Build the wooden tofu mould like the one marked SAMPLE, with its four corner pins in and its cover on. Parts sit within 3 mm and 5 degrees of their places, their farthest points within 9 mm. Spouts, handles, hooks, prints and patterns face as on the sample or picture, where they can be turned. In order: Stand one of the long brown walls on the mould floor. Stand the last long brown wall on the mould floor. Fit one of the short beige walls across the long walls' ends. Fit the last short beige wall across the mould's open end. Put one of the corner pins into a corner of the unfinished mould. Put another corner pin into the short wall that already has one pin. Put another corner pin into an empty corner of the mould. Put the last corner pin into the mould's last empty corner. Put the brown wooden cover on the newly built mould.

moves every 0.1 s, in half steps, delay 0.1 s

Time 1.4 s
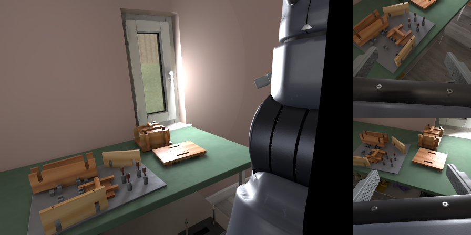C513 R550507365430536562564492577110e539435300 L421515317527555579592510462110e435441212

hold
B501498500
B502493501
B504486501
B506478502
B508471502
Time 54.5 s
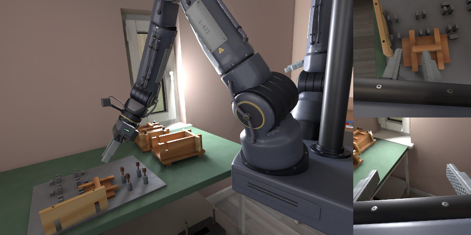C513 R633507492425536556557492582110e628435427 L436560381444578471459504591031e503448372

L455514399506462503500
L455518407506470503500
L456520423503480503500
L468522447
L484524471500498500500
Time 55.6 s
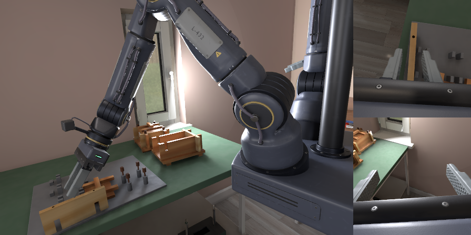C513 R633507492425536556557492582110e628435427 L425568358451578462439501580031e493455371

L499528499
L499542499
L500542500
L503534500
L501524499
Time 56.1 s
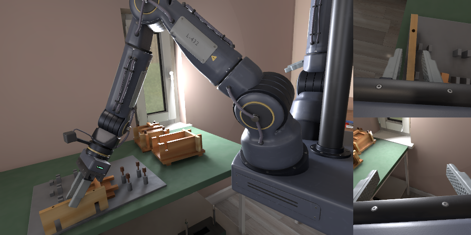C513 R632507492425536556557492582110e628435427 L424577358451578462439501580031e488461377

L501512499
hold
hold
L503498500500500500469
hold
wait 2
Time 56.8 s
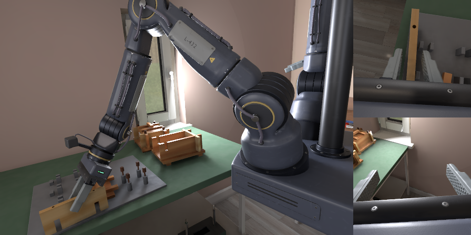C513 R633507492425536556557492582110e628435427 L424579358451578462439501579031e487462378

hold
hold
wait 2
L501498499
L501488499
L501474499
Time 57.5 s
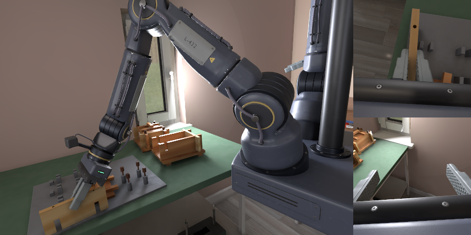C513 R632507492425536556557492582110e628435427 L424578358451578462439501580011e488462377

L501452499
L501436499
L501428499
L501428499
L501442499
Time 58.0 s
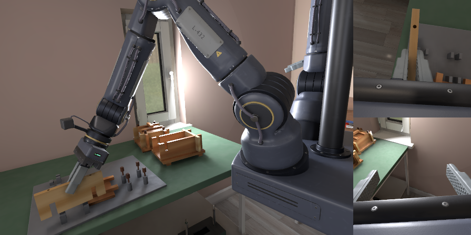C513 R633507492425536556557492582110e628435427 L424563358451578462439501580011e496452368

L501464499
L500482500
hold
hold
hold
L511498517501502501500
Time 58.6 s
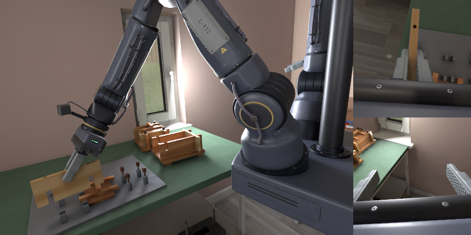C513 R633507492425536556557492582110e628435427 L424558358451578462439501579011e498450366

L522494540501508501500
L530492563500520500500
L533492571500530500500
L530494574500536500500
L527494574500538500500
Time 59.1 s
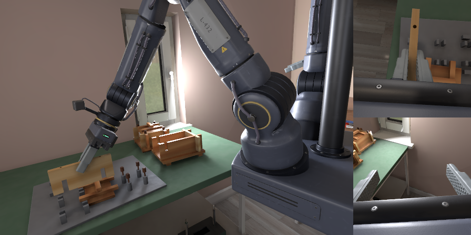C513 R633507492425536556557492582110e628435427 L430557371445578470452500588011e503447367

L525494575500540500500
L527494574501538499500
L528492573501540499500
L527492571501540501500
L528494573501540501500
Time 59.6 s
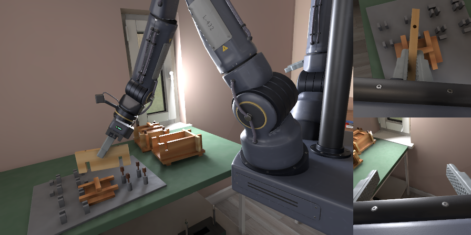C513 R633507492425536556557492582110e628435427 L437556391439579491486500599011e507445366

L528494573500538500500
L531492570500538500500
L533492569501538499500
L534494564501540499500
L536494560500540500500
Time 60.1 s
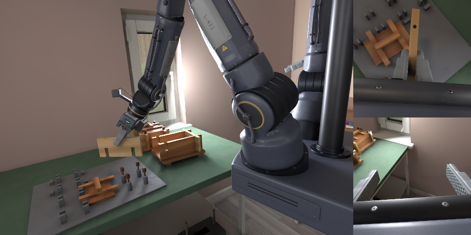C513 R633507492425536556557492582110e628435427 L445554409440579513520500598011e508444366

L539492557500538500500
L539492557501538499500
L540494556501538499500
L543494556501540501500
L544492552501540501500
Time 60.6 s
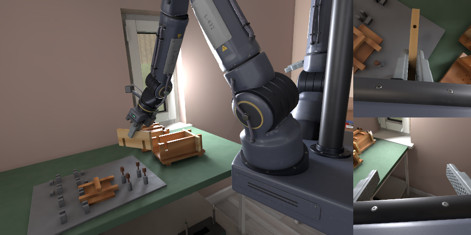C513 R633507492425536556557492582110e628435427 L454553424448579533553499585011e509444366

L544492549501540499500
L544494549501538499500
L544494552500538500500
L544494552500538500500
L544494552500538500500
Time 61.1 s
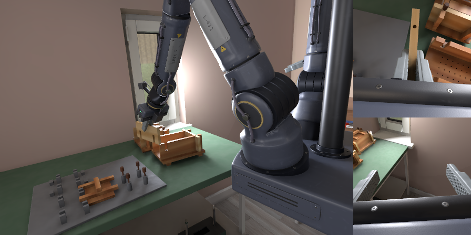C513 R633507492425536556557492582110e628435427 L466552438462579549579499562011e510444367

L544500555501532499500
L541508555501524499500
L530518540500514500500
L515522522
L506516506
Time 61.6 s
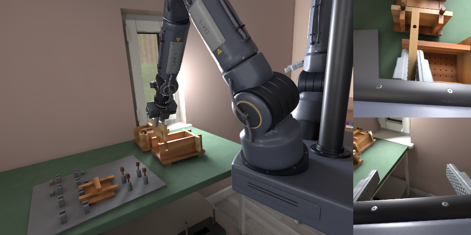C513 R633507492425536556557492582110e628435427 L475554450474579556590499543011e505447372

hold
hold
hold
L500502497501500501500
L500508497
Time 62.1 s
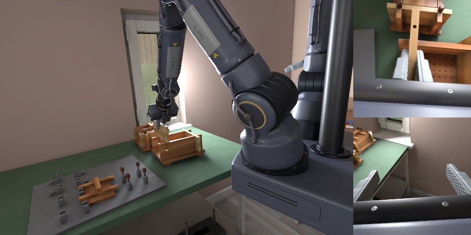C513 R633507492425536556557492582110e628435427 L476556451474579556590499543011e503448371

L500512497501500501500
L501514499
L501520499
L500526500
L501530499
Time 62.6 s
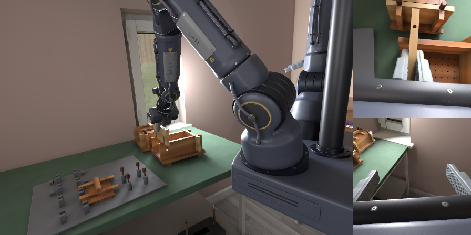C513 R633507492425536556557492582110e628435427 L476560451473578557590500543011e496453370

L500528497
L500524497
L501518499
L501516499
L501516499
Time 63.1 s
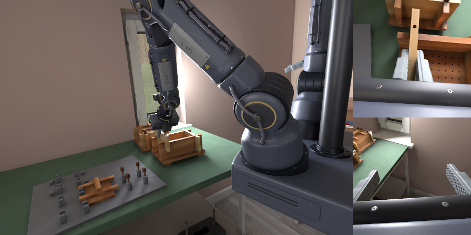C513 R633507492425536556557492582110e628435427 L476566451473578557590500543011e490458371

hold
hold
hold
L500512497
L501524499
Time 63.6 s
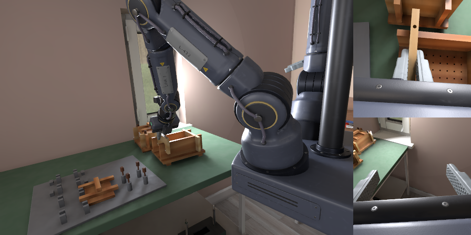C513 R633507492425536556557492582110e628435427 L476568451473578557590500543011e488460371

L501530499
L501528499
L501528496499500499500
L501528496497500497500
L501520496
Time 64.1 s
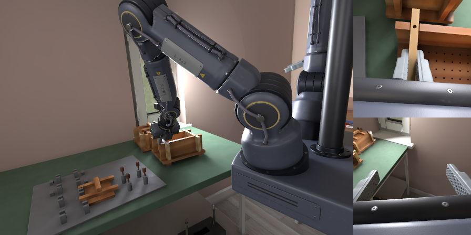C513 R633507492425536556557492582110e628435427 L476575451474578556590499543011e483466372

L501516496
L501510499500500500500
L501502499
L501502499501500501500
hold
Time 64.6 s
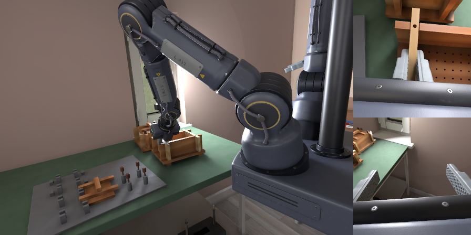C513 R633507492425536556557492582110e628435427 L476575451473578556590500543011e483466372

hold
L500500500501500499516
L500500500501500499520
hold
hold
hold
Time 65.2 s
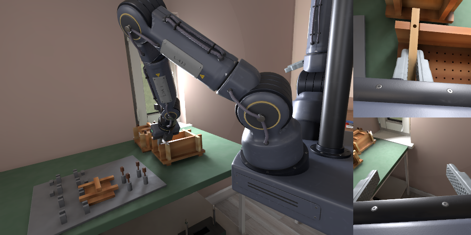C513 R633507492425536556557492582110e628435427 L476575451474578557590499543017e482467372

hold
hold
L501494499
L501478499
L501460496
